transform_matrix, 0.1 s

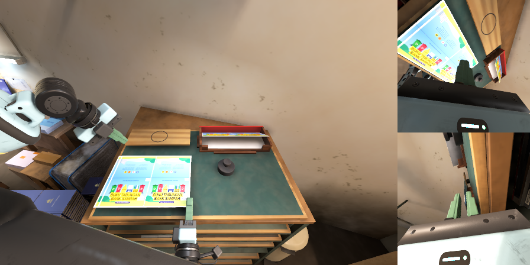R 352 112 891, 97 26 0, -1 1 -100, 14. L 425 363 1065, 36 -21 -91, 78 -46 42, 0. Base. Head 15 41. Camera 130 21 1422, 73 19 -66, 26 -97 0
right matrix: 0.258 -0.005 0.966 0.352 -0.966 0.007 0.258 0.112 -0.009 -1.000 -0.003 0.891; gripper: 0.014
left matrix: 0.509 0.780 0.363 0.425 0.861 -0.463 -0.211 0.363 0.003 0.420 -0.907 1.065; gripper: 0.000
base: 0.000 0.000 0.000
head: 0.259 0.720

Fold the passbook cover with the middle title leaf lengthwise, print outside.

right matrix: 0.249 -0.005 0.968 0.352 -0.968 0.007 0.249 0.112 -0.009 -1.000 -0.003 0.891; gripper: 0.000
left matrix: 0.509 0.780 0.364 0.425 0.861 -0.463 -0.211 0.363 0.003 0.421 -0.907 1.065
